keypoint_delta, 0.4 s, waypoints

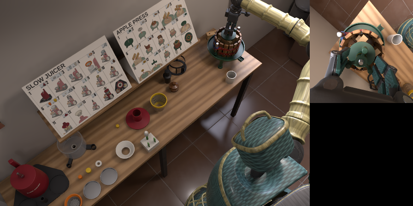R 385 1298 1249, -2 100 2, -39 1 -92, 70. Base. Camera 2323, -5 87 50, 100 5 0

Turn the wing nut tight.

R499500500495500485507499515
